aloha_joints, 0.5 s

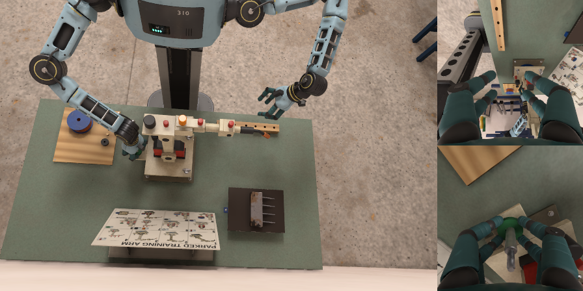R joints 61 35 -104 92 -117 62 95, 407 -138 80, 0 0 -100, -87 49 0, 22, tips 19 -18 131, 19 20 131, -19 21 131, -19 -20 131. L joints 45 117 -70 127 -52 60 -5, 275 353 320, 0 -50 -86, 100 0 0, 44, tips 18 31 131, 19 -30 131, -19 -31 131, -19 30 131. Torso joints 813. Base. Camera 797 96 1325, -33 9 -94, -5 99 11
[0.790, 2.045, -1.218, 2.210, -0.907, 1.050, -0.089, 0.40, 0.018, 0.031, 0.131, 0.019, -0.030, 0.131, -0.019, -0.031, 0.131, -0.019, 0.030, 0.131, 1.072, 0.614, -1.807, 1.605, -2.047, 1.090, 1.667, 0.19, 0.019, -0.018, 0.131, 0.019, 0.020, 0.131, -0.019, 0.021, 0.131, -0.019, -0.020, 0.131, 0.813, 0.000, 0.000, 0.000]

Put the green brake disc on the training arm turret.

[0.791, 2.050, -1.220, 2.213, -0.906, 1.049, -0.092, 0.40, 0.018, 0.030, 0.131, 0.019, -0.030, 0.131, -0.019, -0.031, 0.131, -0.019, 0.030, 0.131, 1.104, 0.651, -1.793, 1.680, -2.036, 1.130, 1.684, 0.46, 0.018, -0.034, 0.130, 0.019, 0.033, 0.131, -0.019, 0.032, 0.131, -0.019, -0.032, 0.131, 0.812, 0.000, 0.000, 0.000]
